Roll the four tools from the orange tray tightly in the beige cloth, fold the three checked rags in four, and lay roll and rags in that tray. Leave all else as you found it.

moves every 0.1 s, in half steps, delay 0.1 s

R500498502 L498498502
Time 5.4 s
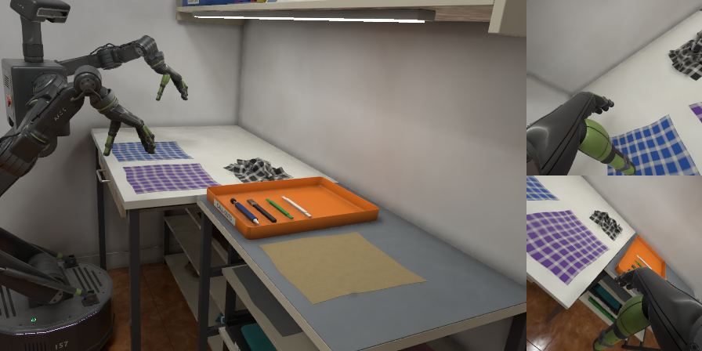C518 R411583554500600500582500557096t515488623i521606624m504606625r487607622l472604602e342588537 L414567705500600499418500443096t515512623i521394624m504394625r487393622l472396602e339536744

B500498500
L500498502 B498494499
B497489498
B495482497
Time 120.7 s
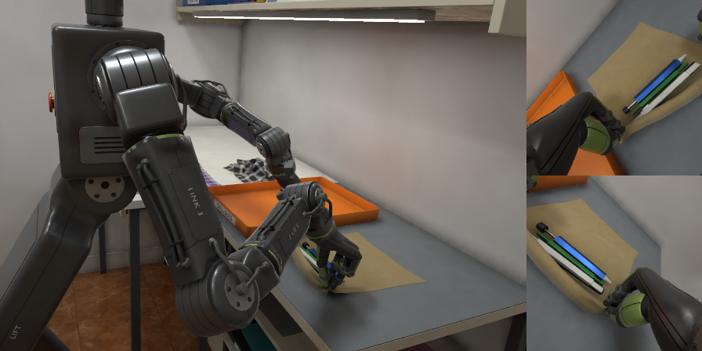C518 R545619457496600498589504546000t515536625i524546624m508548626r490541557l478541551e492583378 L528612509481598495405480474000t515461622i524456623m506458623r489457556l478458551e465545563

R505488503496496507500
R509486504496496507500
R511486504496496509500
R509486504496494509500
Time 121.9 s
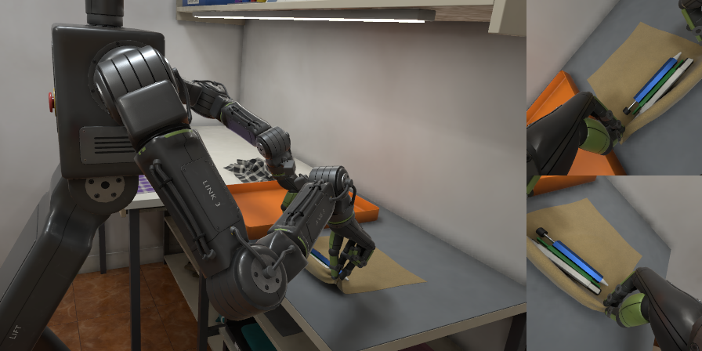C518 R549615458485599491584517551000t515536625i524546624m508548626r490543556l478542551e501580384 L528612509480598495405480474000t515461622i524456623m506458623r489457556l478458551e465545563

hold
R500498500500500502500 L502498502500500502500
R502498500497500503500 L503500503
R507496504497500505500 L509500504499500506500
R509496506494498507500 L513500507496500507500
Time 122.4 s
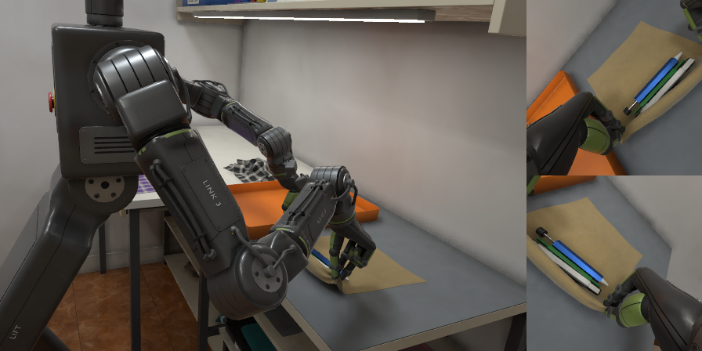C518 R549615458483598490584519551000t515536625i524546624m508548626r490543556l478542551e502579386 L529612509479598495406478475000t515461622i524456623m506458623r489457556l478458551e466545563

R511498504494498509500 L516500510496500509500
R511498504494498509500 L516502510498500510500
R511498504494500509500 L519504508498500510500
R509498504494500511500 L518504510498500510500
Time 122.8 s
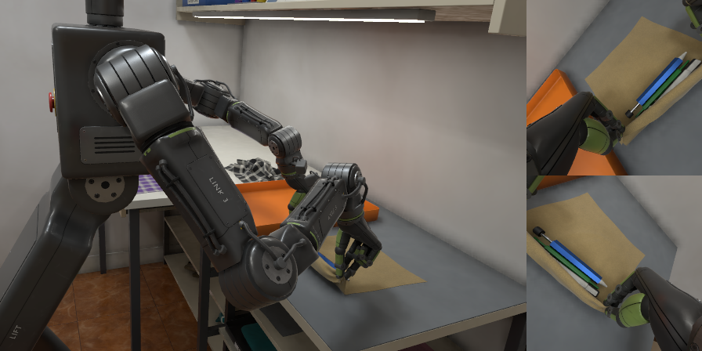C518 R552615459478597486582526551000t515536625i524546624m508548626r490543556l478542551e505578389 L532613511473596493407472475000t515461622i524456623m506458623r489457556l478458551e467544561

R511496504494498511500 L516502510498500510500
R511496506494498509500 L516500510498500510500
R511498506494498509500 L516502510498500510500
R509498504494498509500 L514502509498498508500
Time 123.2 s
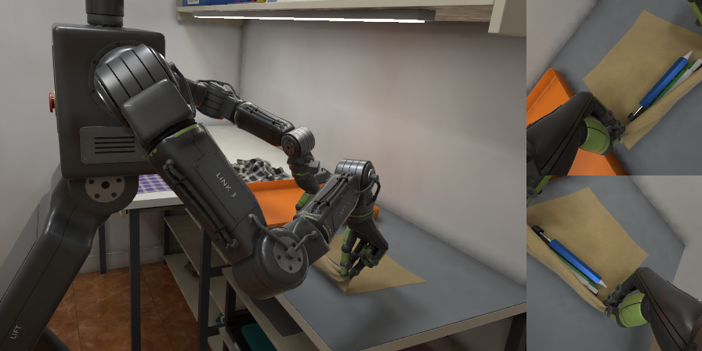C518 R554615461470593481578536551000t515537625i524546624m508548626r490543556l478542551e510576395 L536614513464593491410463476000t515461622i524456623m506459623r489457556l478458551e471544557

R505498503495500505500 L509500506499498506500
R503496503497500503500 L505498503
hold
L500498502500500500500
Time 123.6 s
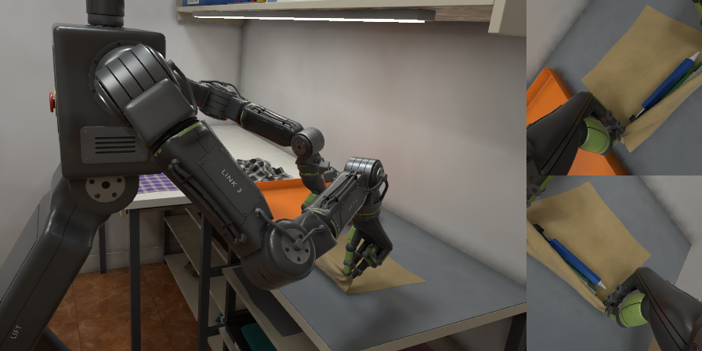C518 R556615461466591478576541550000t515537625i524546624m508548626r490543556l478542551e512575398 L539614514461591489412459475000t516461622i524456623m506459623r489457556l478458551e473544555

L498498500
hold
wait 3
L496498499
hold
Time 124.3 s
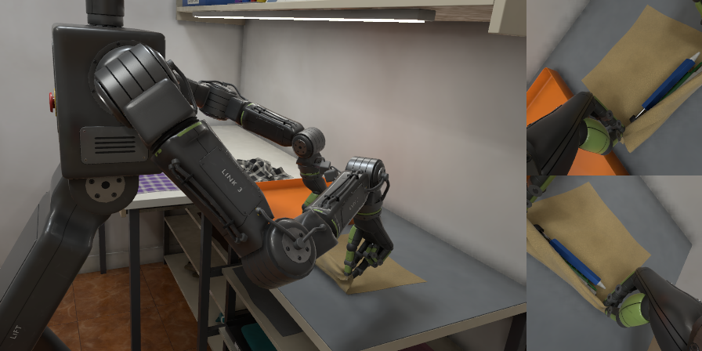C518 R556615461466591478576541550000t515537625i524546624m508548626r490543556l478542551e512575398 L539614514461591489412459476000t516461622i524456623m506459623r489457556l478458551e473544555

hold
hold
R500498500 L502500502
R503500503498500502500 L505500505500500502500
R509500506497500503500 L509500506497500503500
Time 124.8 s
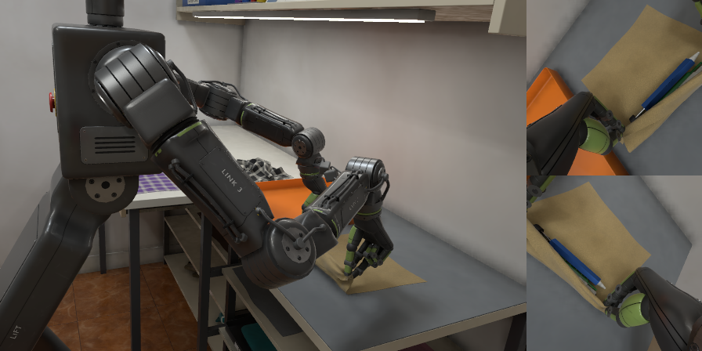C518 R556615461466591478576541550000t515537625i524546624m508548626r490543556l478542551e512575398 L539615514461591489412459475000t516461622i524456623m506459623r489457556l478458551e473544554

R515502507497500503500 L513502507497500503500
R516502510497500503500 L516504510499500504500
R518502510497500503500 L518504510499500506500
R519502508497500503500 L518504510499500506500
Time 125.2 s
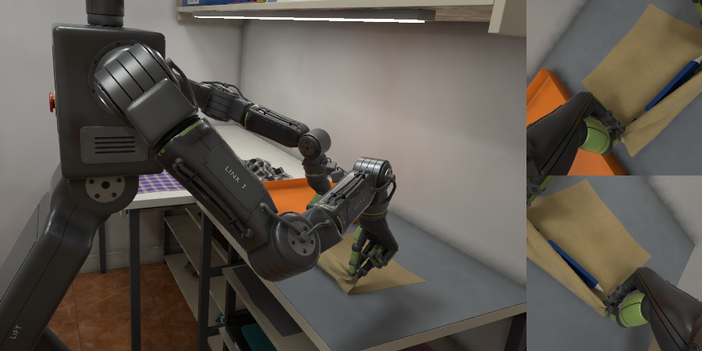C518 R559616463463590475575544549000t515537625i524546624m508548626r490543556l478542551e515573403 L542615515457590488414456476000t516461622i524456623m506459623r489457556l478458551e475545551

R518502510497500503500 L518504510499500504500
R518502510497500503500 L516504510499500504500
R519502508 L516504510
R519504508500500502500 L516504510500500502500
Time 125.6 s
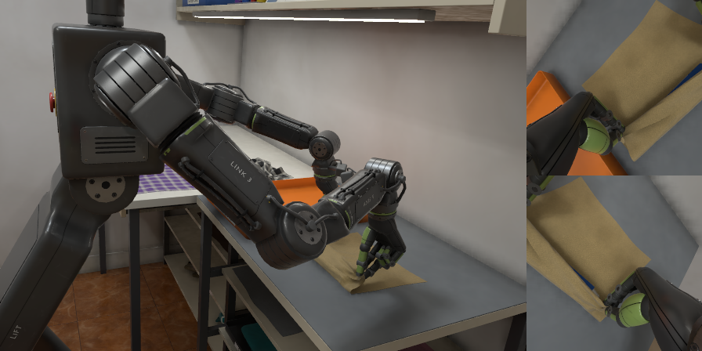C518 R563617465460588474574547548000t515537625i524546624m508548626r490543556l478542551e517571407 L546617517454588487415452477000t516461622i524456623m506459623r489457556l478458551e478545547

R517504508498500502500 L516504510500500502500
R517502508498500502500 L514504509500500502500
R515502507 L512504509500500502500
R511500504 L509502508
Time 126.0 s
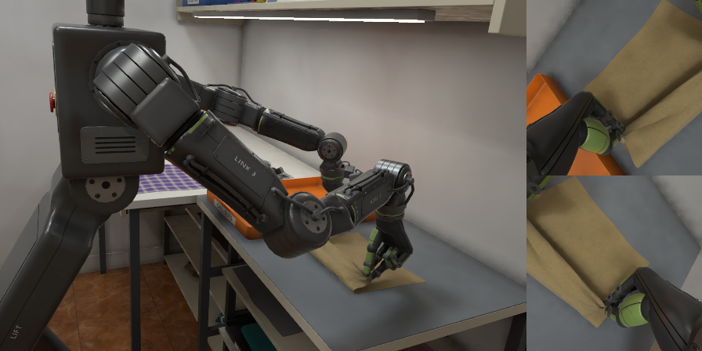C518 R568618467459587473573550548000t515537625i524547625m508548626r490543556l478542551e519568413 L551618519452587486416450477000t516461622i524456623m506459623r489457556l478458551e481545539

R507500504500500500500 L503500505
L500498502
hold
hold
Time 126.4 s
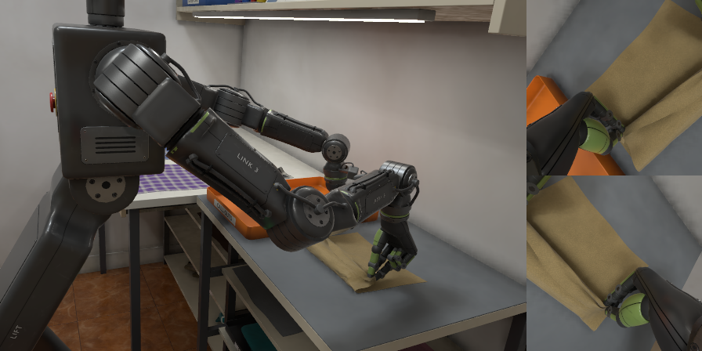C518 R570619467458587473572550548000t515537625i524547625m508548626r490543556l478542551e520567414 L552619520452587486416450477000t516460622i524456623m506459623r489457556l478458551e482545538

L496496501
hold
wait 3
R496496499 L495496503
hold
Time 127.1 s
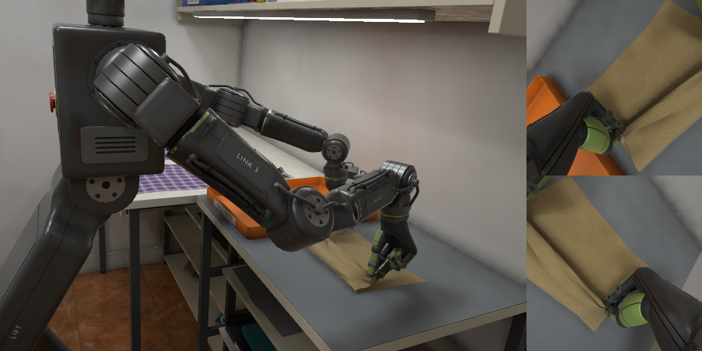C518 R570619467459587473572550548000t515537625i524547625m508548626r490543556l478542551e520567414 L552619520452587487416450477000t516460622i524456623m506459623r489457556l478458551e482545538

hold
hold
R498498500 L496500501
R498500500
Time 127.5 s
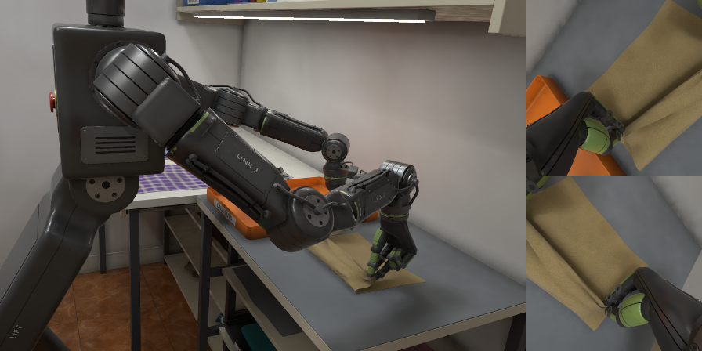C518 R570619467459587473572550548000t515537625i524547625m508548626r490543556l478542551e520567414 L552618520452587486416450477000t516460622i524456623m506459623r489457556l478458551e482545538

R498500500500500498500 L496502499500500498500
R498502502 L496502499501500496500
R498502502503500497500 L496504499m499506496
R498504502 L496504499501500496500i496506496m499502496
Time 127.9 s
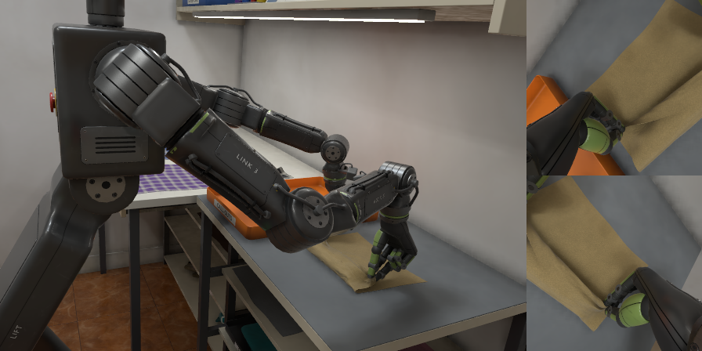C518 R570619467459587473573549548000t515537625i524546624m508548626r490543556l478542551e520568414 L552619520453587487416451477000t516460622i524456624m505460622r489457556l478458551e481546539

Li495510495m499506496
R498500500500500498500 L496500501
hold
R496498499 Li496515493
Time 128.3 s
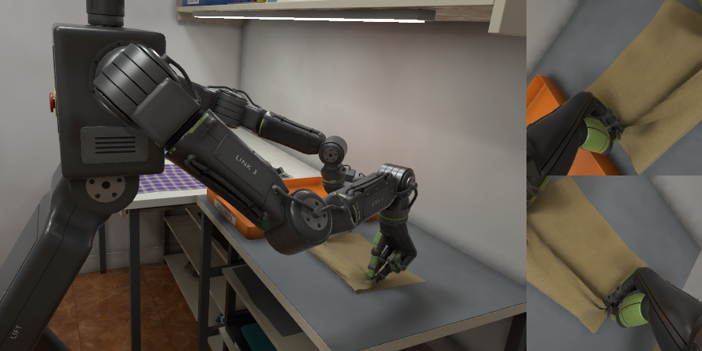C518 R570620467461588474574547548000t515537625i524546624m508548626r490543556l478542551e519568413 L552621520454588487415453477000t516459622i522452625m505460622r489457556l478458551e481546539

Li498513494m500502496
Lt501489495i499507497m500498499r500499498l500499498
Rt502520493m497491495 Lt501487494i499505497m500499498r500499499l500500499
Rt502513495i498499499m498498496r500499502l500499501 Lt501494497i502503498m500495501r500500501l500501501
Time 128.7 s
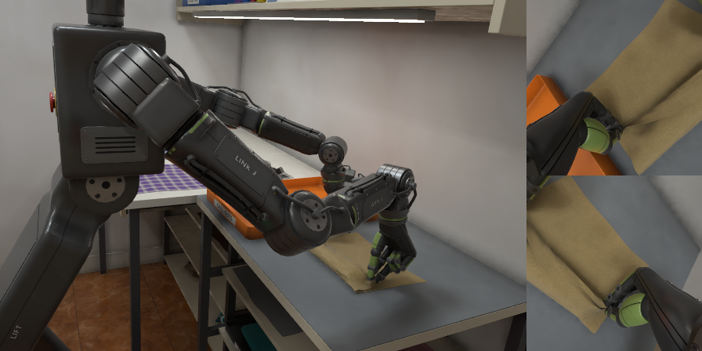C518 R570620467461588474574547548000t515537625i524546624m508548626r490543556l478542551e519569413 L552621520454588487415453477000t515458622i519451625m505459621r490457555l478458551e481546539

R498496502t501498499i500512502m500511499r500499504l501498505 Lt500508502i501491501m501482504r500502504l501502505
Rt501488500i500520501m500517500r500498508l500499506 Lt499518503i502483500m501478504r500502506l501503506
Rt501485501i500518501m499517500r500499505l501498507 Lt499519504i502486501m501481504r500502509l501502507
Ri499514499m499513500 Li501487500m501487502
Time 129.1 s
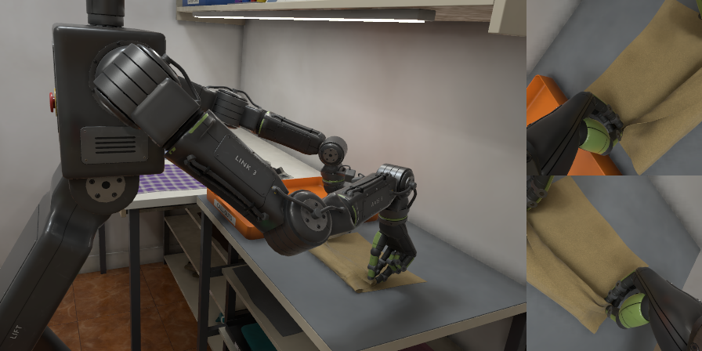C518 R570620467461588474574547548013t515532624i524560626m507561625r490541562l478540556e519568413 L552621520454588487415453477013t515467623i524440625m506440624r490459560l478461555e481546539

Rt500495500m500506500r500500502 Ll501500503
Rl500500501 Lt500501500i499492500m500495500r500500502
Ri500501500r500500502 L498498502m500495500
Li500494500
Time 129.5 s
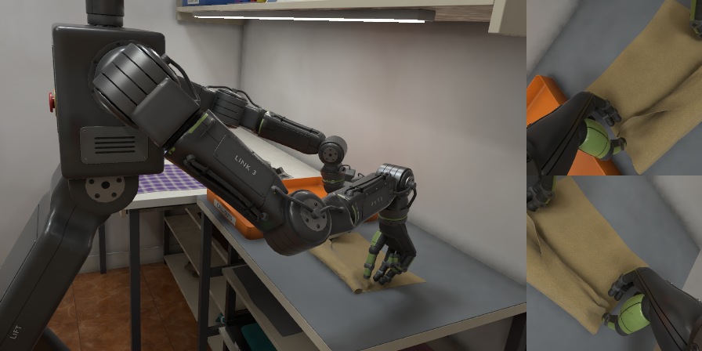C518 R570620467461588474574547548030t515524625i523570625m507569625r490541564l479539559e519568413 L552620520455588487415453477028t515476625i523433625m506433625r490460566l479461559e481546539

Rr500499501 Li500494501m500496501
R500496500r500499501 L498498502i501494501
R500494502 L498496502
R500494502 L500496502m501497501
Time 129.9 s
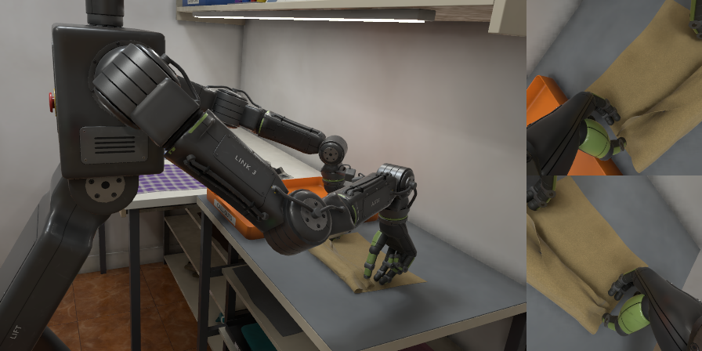C518 R570620467461588474574547548030t515524625i523570625m507569625r490540566l478539559e519568413 L552620520455588487415453477030t515475625i523431625m506431625r490460566l479461559e481546539

R500494502 L500496502i501495501
R502492500500500498500 L499492504500500498500
R502490498 L499490506501500496500
R507486497503500497500 L500486508501500494500i500499501m499501500
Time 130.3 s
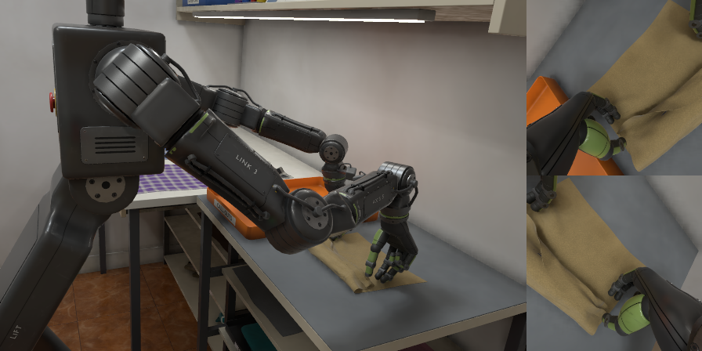C518 R571619467461589474574546549030t515524625i523570625m507569625r490540566l478539559e519568413 L553619521456589488414454477033t515475625i524426626m507428626r490460566l479461559e480545540

R509482498505500495500 L502484511501500494500i500503500m499502500e497488512
R507478497506500491500 L499480512502502492500i500505500e495484522
R503474497506500491500 L495474513503502488500i500504499
R497470497506502489500 L487468514503502486500
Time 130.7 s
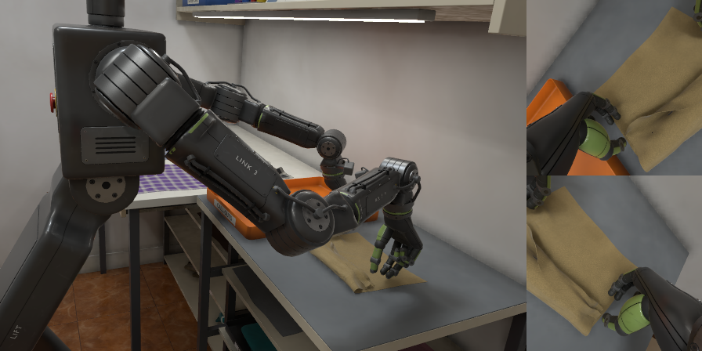C518 R573616467466591478576541550030t515524625i523570625m507569625r490540566l478539559e520568411 L553616523460591489412459477031t515475625i524430626m506430626r490460566l479461559e480543544

R492464498507502487500 L481464514503504486500
R488462497507502485500 L477462513503504484500
R486460497509502486500 L475460513503506484500
R486460499509502488500 L475460511503506486500
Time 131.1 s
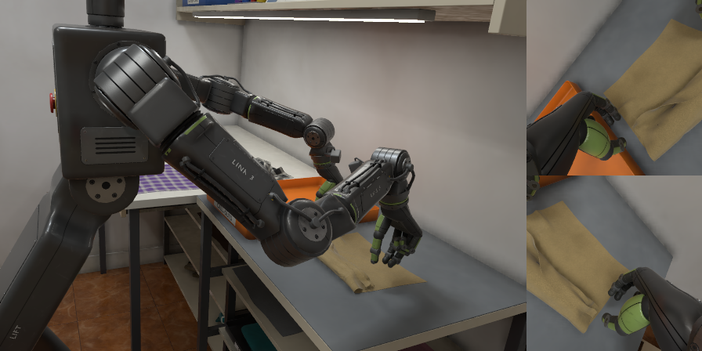C518 R572607467476596484581529551030t515524625i523570625m507569625r490540566l478539559e518570404 L550608526472596493407471479030t515475625i524431625m506430626r490460566l479461559e472539558

R486464499508502490500e497498477 L477464511503504486500
R490472498506502491500 L484472509503504488500
R492482498503502495500 L489482506
L494492501500502498500
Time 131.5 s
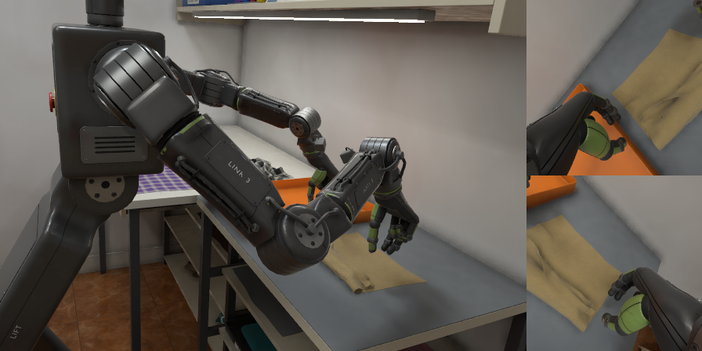C518 R571602466482598489583521551030t515524625i523570625m507569625r490540566l478539559e517570400 L547602528479598496404479481030t515475625i524431625m506430626r490460566l479461559e468537564

hold
hold
hold
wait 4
R498498500500500498500
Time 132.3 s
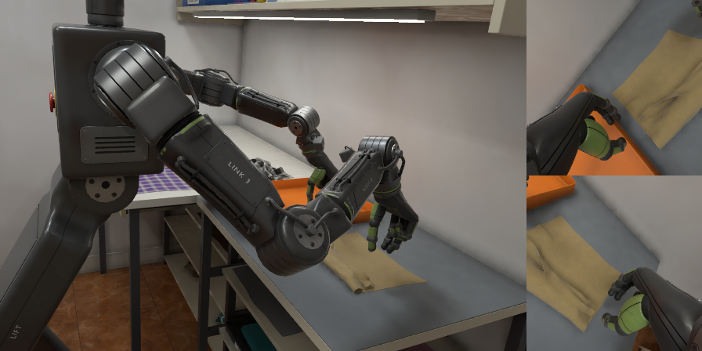C518 R570602466482598489584521551030t515524625i523570625m507569625r490540566l478539559e517570399 L547602528479598496404479481030t515475625i524431625m506430626r490460566l479461559e467537565

hold
L498498500
hold
R495498505t500504500i500496500m500496500 L497498503
R493498515 L496496511500502498500
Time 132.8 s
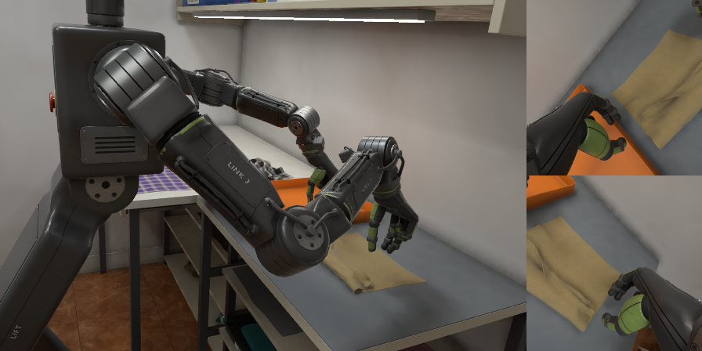C518 R570602466482598489584521551030t515524625i523570625m507569625r490540566l478539559e516570399 L547602528479598496404479481030t515475625i524431625m506430626r490460566l479461559e467537565

R485502533500502500500t500503499i501500500m500499499 L491496525499504496500
R479506551500504498500t500508498i500498500m500497499r500500499l500500499 L488494538499506496500
R472508565500504498500t499500500i500499500m500499500r500500501l501500500 L486494548501508494500
R470508573500506498500t500499501m500499501 L485492552501510494500
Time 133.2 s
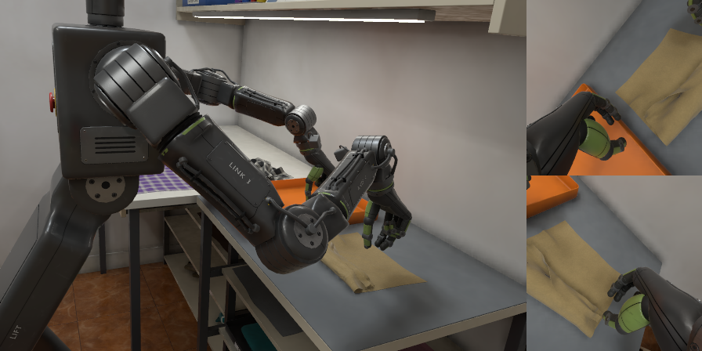C518 R567603474483598490585520549021t515531623i524567625m507566625r490540565l478539559e516572407 L545601534482598497403482485030t515475625i524431625m506430626r490460566l479461559e462537569

R469510575500506498500r500500501l500500501 L482494555499512494500
R470510573503506497500m500501500 L484494554499512494500
R470510571503506497500 L484494554502510492500e466492525
R470510571501506496500 L485492552502510492500e464490525
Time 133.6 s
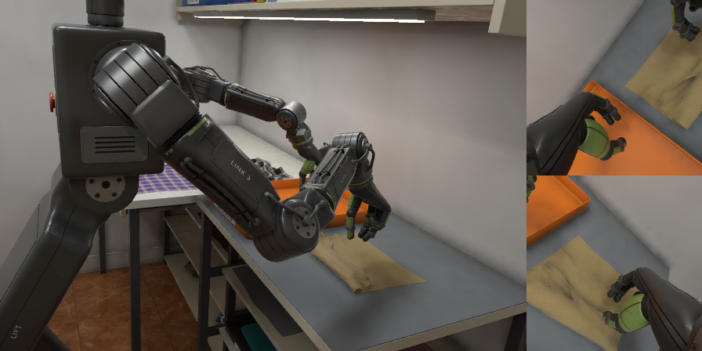C518 R561605491483598492587519545023t515528625i524566625m507566625r490540566l478539560e514573419 L542600546487599499401487493030t515475625i524431625m506430626r490460566l479461559e454536576

R473512566500504498500 L486492546499510494500
R476518556500504498500 L488494536499508496500
R483524541 L493496525
R488530526 L496496511500502498500
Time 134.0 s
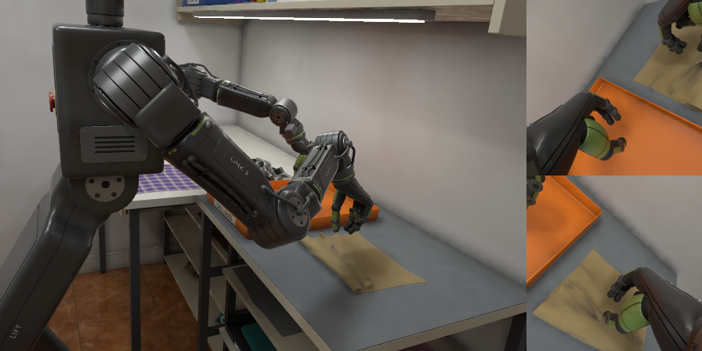C518 R556609504484598492589518542023t515528625i524566625m507566625r490540566l478539560e511574429 L540599556491600499400491499030t515475625i524431625m506430626r490460566l479461559e448535579

R493532515
R494532511
R494526509
R497518505
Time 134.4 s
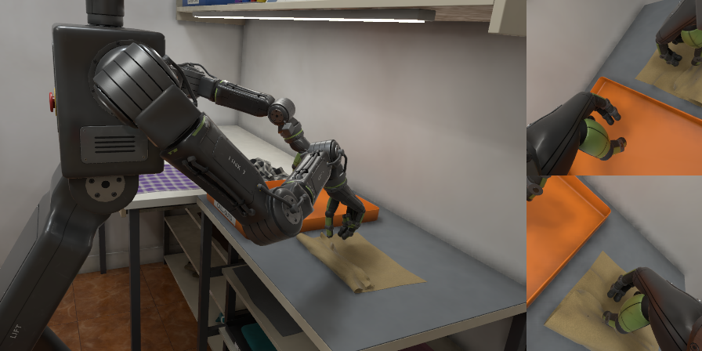C518 R554615508484598492589518542023t515528625i524566625m507566625r490540566l478539560e510574431 L540599557492600499400492499030t515475625i524431625m506430626r490460566l479461559e448535580

R498508502
hold
hold
hold
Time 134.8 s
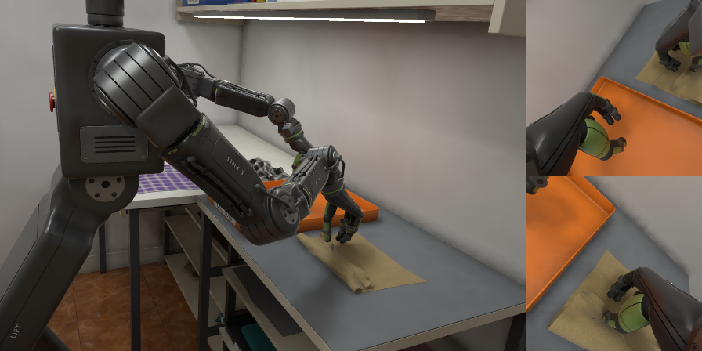C518 R554618509484598492589517542023t515528625i524566625m507566625r490540566l478539560e509575432 L540599557492600499400492499030t515475625i524431625m506430626r490460566l479461559e448535580

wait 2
R501498496 L501496496
hold
R501498496
L498498498
hold
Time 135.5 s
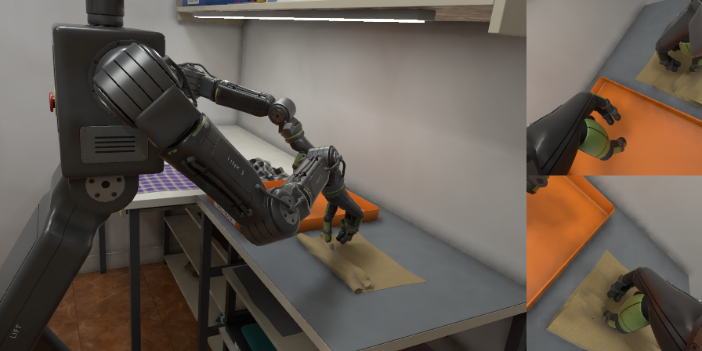C518 R554618509484598492589517542023t515528625i524566625m507566625r490540566l478539560e509575432 L540599557492600499400492499030t515475625i524431625m506430626r490460566l479461559e448535579

hold
R499498496
R501500494
R504502491
R507504487
R508502483
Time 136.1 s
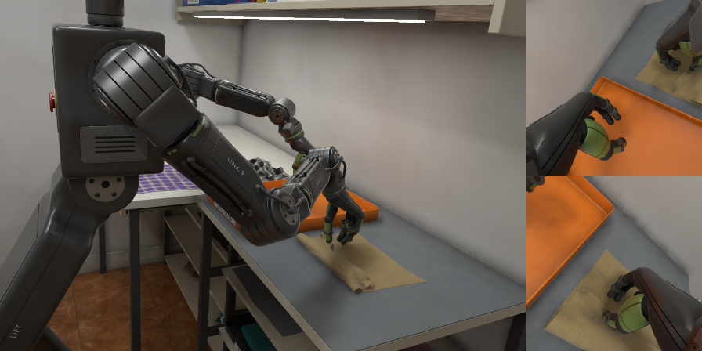C518 R555619508484598492589517542023t515528625i524566625m507566625r490540566l478539560e509575432 L540599557492600499400492499030t515475625i524431625m506430626r490460566l479461559e448535579

R509502479
R511500478
R511498476
R514498474
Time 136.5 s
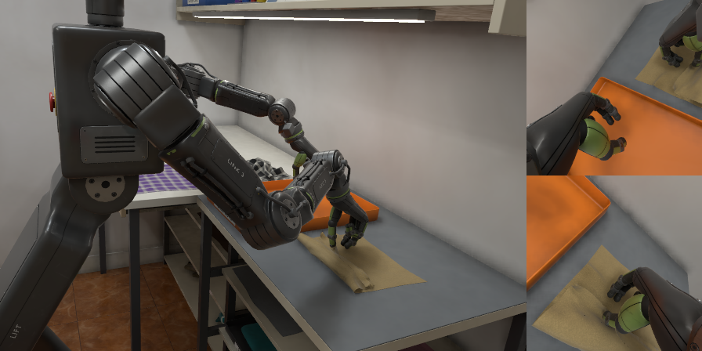C518 R557620504485598492589517542023t515528625i524566625m507566625r490540566l478539560e510576428 L540599557492600499400492499030t515475625i524431625m506430626r490460566l479461559e448535579

R512498474
R512498474
R512498472
R515498470
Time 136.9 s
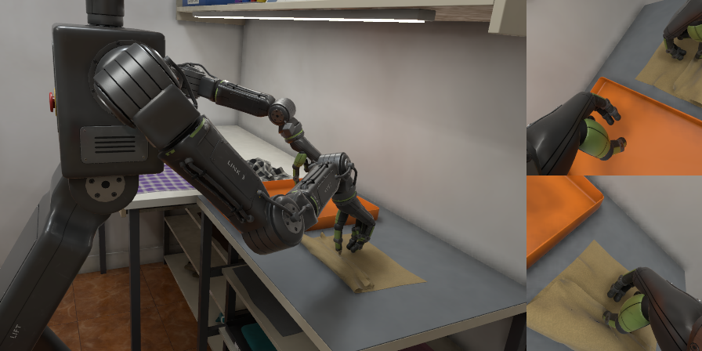C518 R560620499485598492589517542023t515528625i524566625m507566625r490540566l478539560e511576424 L540599557492600499400491499030t515475625i524431625m506430626r490460566l479461559e448535579

R515498468
R513498468
R513498468e509496475
R513498468
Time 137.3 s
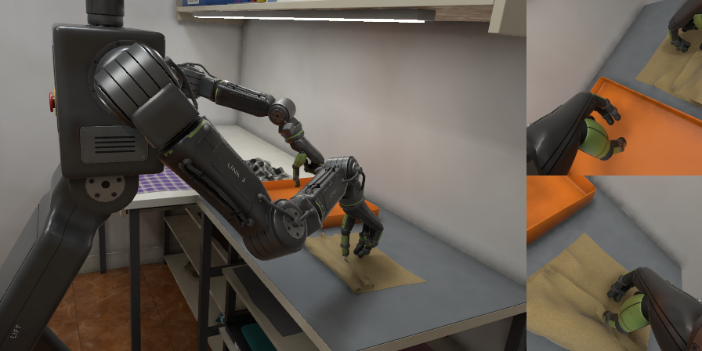C518 R563620494485599492589517542023t515528625i524566625m507566625r490540566l478539560e511576420 L540599557491600499400491499030t515475625i524431625m506430626r490460566l479461559e448535579

R513498468
R513498468
R513498466
R513496468
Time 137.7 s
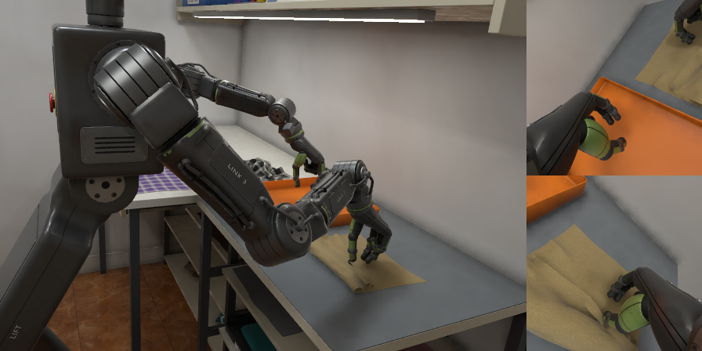C518 R567620486485599492589517542023t515528625i524566625m507566625r490540566l478539560e513576414 L540599557492600499400491499030t515475625i524431625m506430626r490460566l479461559e448535579

R513496468
R513498468
R513500468
R513498468
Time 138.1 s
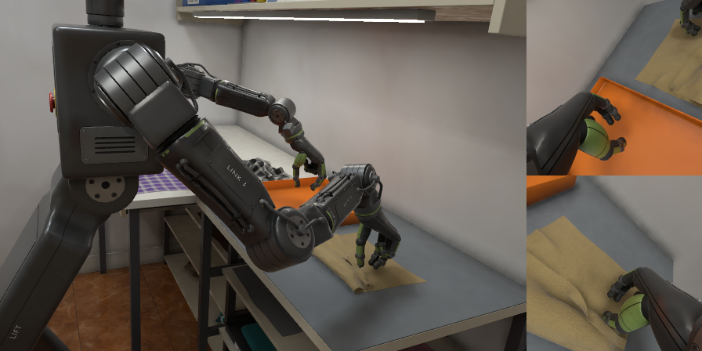C518 R570620480485599492589517542023t515528625i524566625m507566625r490540566l478539560e513575410 L540599557492600500400492499030t515475625i524431625m506430626r490460566l479461559e448535579

R513498468
R513498466
R513498468
R513496468
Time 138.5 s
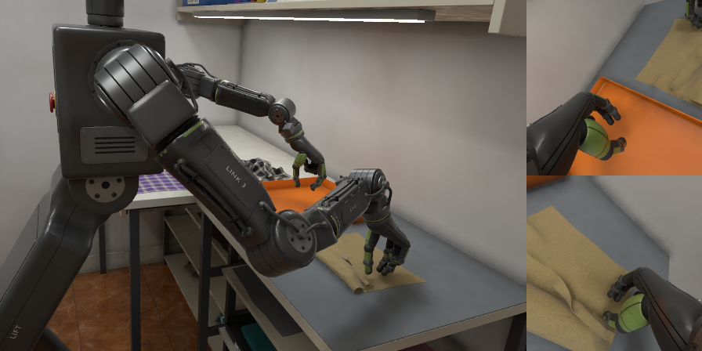C518 R573620474485599492589517542023t515528625i524566625m507566625r490540566l478539560e513575406 L540599557491600500400491499030t515475625i524431625m506430626r490460566l479461559e448535579

R513496470
R513494470
R512492472502498500500
R511484478502494500500
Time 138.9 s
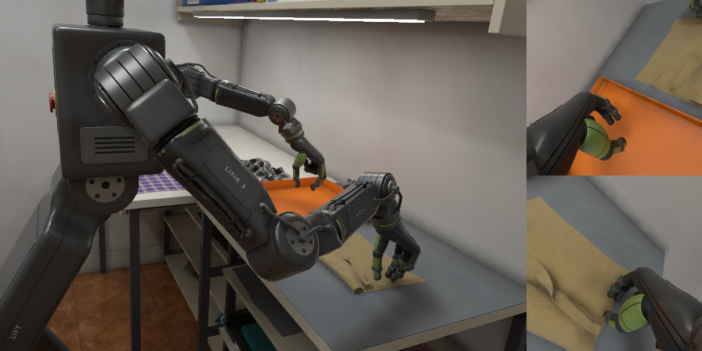C518 R576620467485599492589517542023t515528625i524566625m507566625r490540566l478539560e513574401 L540599557491600500400491499030t515475625i524431625m506430626r490460566l479461559e448535579

R512476482500492498500
R511472488501492496500
R508474490501492496500
R506478493502494498500
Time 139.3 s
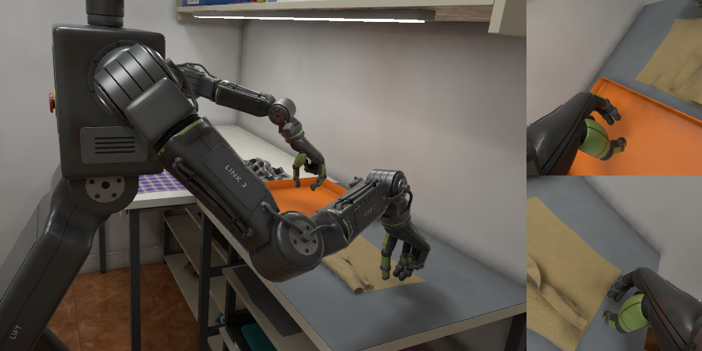C518 R579616463487599492587515547023t515528625i524566625m507566625r490540566l478539560e515572398 L540599557491600500400491499030t515475625i524431625m506430626r490460566l479461559e448535579

R505484495502496498500
hold
hold
hold
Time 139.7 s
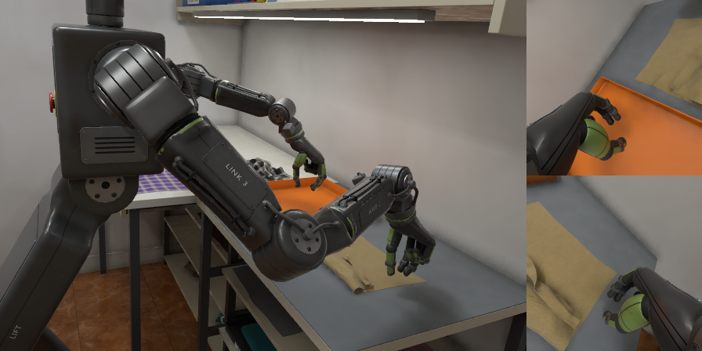C518 R581613462488599493586514550023t515528625i524566625m507566625r490540566l478539560e515571397 L540599557491600500400491499030t515475625i524431625m506430626r490460566l479461559e448535579

hold
hold
R496498499
hold
R498498500
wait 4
R498496500e506502501 L498496500e504502499
Re508508500 Le504508501
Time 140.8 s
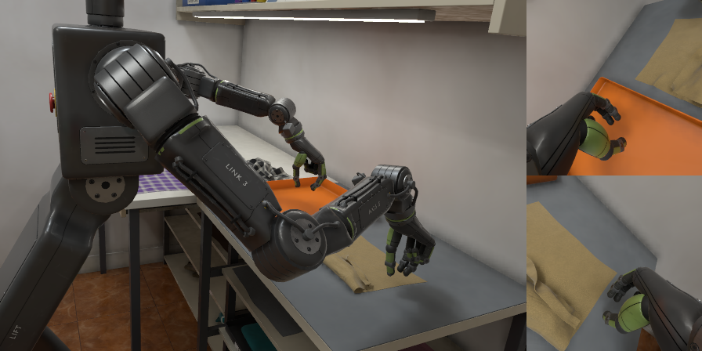C518 R581613463488599493586514550023t515528625i524566625m507566625r490540566l478539560e515571397 L540599557491600500400491499030t515475625i524431625m506430626r490460566l479461559e448535579

Re508516500 Le502514500
R496496499e510520502 Le502518502
Re510524502 Le502520502
Re511526504 Le503522503
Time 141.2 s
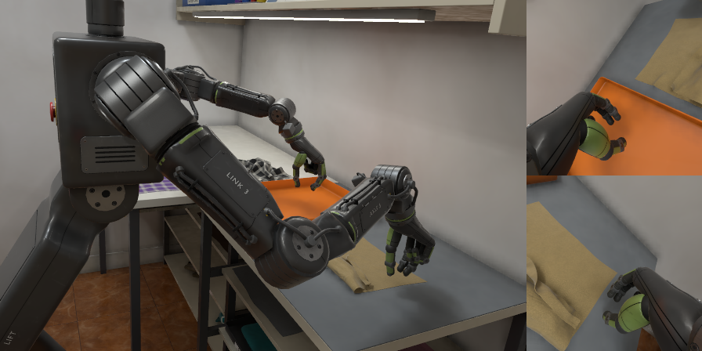C518 R580613463488599493586514550023t515528625i524566625m507566625r490540566l478539560e517574396 L540599557491600500400491499030t515475625i524431625m506430626r490460566l479461559e448538580

Re513526505 Le504522501
Re513526505 Le504524501
Re513526505 Le502524500
Re513526505 Le504524501
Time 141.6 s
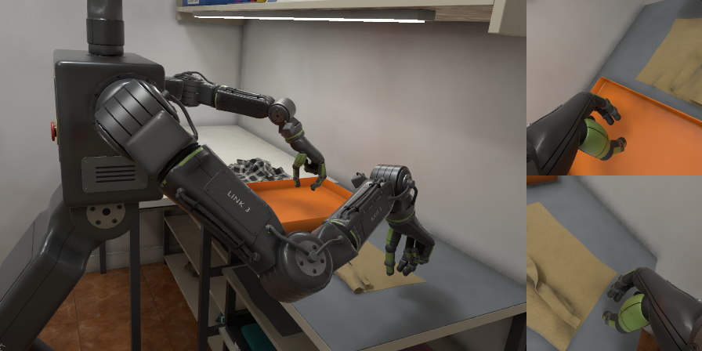C518 R580613463488599493586514550023t515528625i524566625m507566625r490540566l478539560e519580396 L540599557491600500400491499030t515475625i524431625m506430626r490460566l479461559e447542581

R498498500e511524504 Le504522501
Re509520506 Le504520499
Re507516506 L498498500e504516499
Re507512504 Le504512499
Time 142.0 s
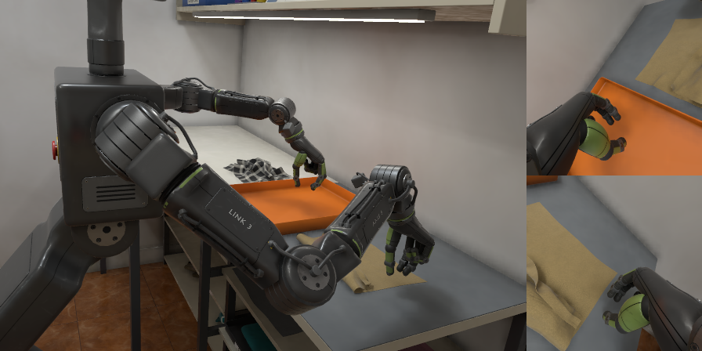C518 R580613463488599493586514550023t515528625i524566625m507566625r490540566l478539560e521586397 L540599557492600499400492500030t515475625i524431625m506430626r490460566l479461559e447548581

R498500500 L498500500
hold
hold
L498500500
